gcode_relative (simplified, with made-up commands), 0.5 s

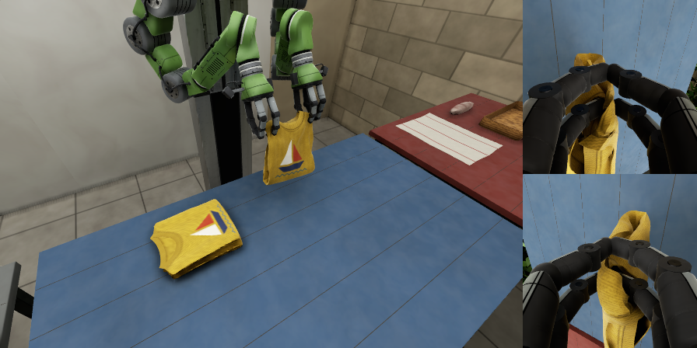R 398 -80 262, 49 2 -87, -87 -3 -49, 0, tips 18 -3 147, 18 6 147, -18 8 147, -18 -11 148. L 394 93 262, 49 1 -87, 87 2 49, 0, tips 18 3 146, 18 -6 148, -18 -9 148, -18 8 148. Base. Camera 872 -390 612, -63 40 -67, 52 86 2

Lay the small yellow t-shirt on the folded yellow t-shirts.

T1 G91 G1 X0.5 Y0.4 Z0.6 A-0.2 B0.2 C0.0 S0.0
T2 G91 G1 X0.2 Y0.4 Z-0.1
M100 (base) -17.2 -52.5 2.8
